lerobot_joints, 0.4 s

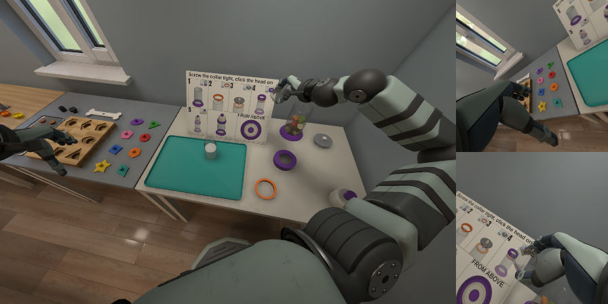R joints 140 83 63 118 58 23 -30, 530 -374 278, 48 22 -85, 83 -43 35, 38, tips 13 13 104, 20 64 105, 5 63 105, -8 36 47. L joints 161 54 47 118 68 -11 -31, 462 279 299, 0 -1 -100, -100 0 0, 81, tips 13 10 103, 18 -89 104, 3 -89 105, -11 -90 102. Torso joints 669. Base. Head -20 54. Camera 122 -26 613, 55 -20 -81, -34 -94 0
{"right_j1.pos": 139.8, "right_j2.pos": 82.8, "right_j3.pos": 63.2, "right_j4.pos": 118.2, "right_j5.pos": 57.5, "right_j6.pos": 23.0, "right_j7.pos": -30.5, "right_grip.pos": 47, "right_thumb_x.pos": 12.7, "right_thumb_y.pos": 13.0, "right_thumb_z.pos": 104.1, "right_index_x.pos": 20.2, "right_index_y.pos": 64.1, "right_index_z.pos": 105.2, "right_middle_x.pos": 5.0, "right_middle_y.pos": 63.1, "right_middle_z.pos": 105.4, "right_ring_x.pos": -8.2, "right_ring_y.pos": 35.7, "right_ring_z.pos": 46.5, "left_j1.pos": 161.3, "left_j2.pos": 53.9, "left_j3.pos": 47.3, "left_j4.pos": 117.5, "left_j5.pos": 68.5, "left_j6.pos": -10.9, "left_j7.pos": -31.5, "left_grip.pos": 100, "left_thumb_x.pos": 12.6, "left_thumb_y.pos": 10.3, "left_thumb_z.pos": 103.3, "left_index_x.pos": 17.7, "left_index_y.pos": -89.0, "left_index_z.pos": 104.3, "left_middle_x.pos": 3.4, "left_middle_y.pos": -89.5, "left_middle_z.pos": 105.3, "left_ring_x.pos": -10.5, "left_ring_y.pos": -90.1, "left_ring_z.pos": 102.1, "t1.pos": 669.0, "forward.pos": 0.0, "left.pos": 0.0, "turn_left.pos": 0.0, "pan.pos": -20.0, "tilt.pos": 54.0}

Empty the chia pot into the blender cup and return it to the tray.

{"right_j1.pos": 135.0, "right_j2.pos": 71.4, "right_j3.pos": 67.3, "right_j4.pos": 126.1, "right_j5.pos": 60.2, "right_j6.pos": 25.2, "right_j7.pos": -8.3, "right_grip.pos": 29, "right_thumb_x.pos": 13.2, "right_thumb_y.pos": 23.0, "right_thumb_z.pos": 102.6, "right_index_x.pos": 19.8, "right_index_y.pos": 58.5, "right_index_z.pos": 105.1, "right_middle_x.pos": 4.9, "right_middle_y.pos": 58.5, "right_middle_z.pos": 104.3, "right_ring_x.pos": -8.2, "right_ring_y.pos": 35.8, "right_ring_z.pos": 46.5, "left_j1.pos": 161.3, "left_j2.pos": 53.9, "left_j3.pos": 47.3, "left_j4.pos": 117.5, "left_j5.pos": 68.5, "left_j6.pos": -10.9, "left_j7.pos": -31.5, "left_grip.pos": 100, "left_thumb_x.pos": 12.6, "left_thumb_y.pos": 10.3, "left_thumb_z.pos": 103.3, "left_index_x.pos": 17.7, "left_index_y.pos": -89.0, "left_index_z.pos": 104.3, "left_middle_x.pos": 3.4, "left_middle_y.pos": -89.5, "left_middle_z.pos": 105.3, "left_ring_x.pos": -10.5, "left_ring_y.pos": -90.1, "left_ring_z.pos": 102.1, "t1.pos": 668.9, "forward.pos": 0.0, "left.pos": 0.0, "turn_left.pos": 0.0, "pan.pos": -20.0, "tilt.pos": 54.0}
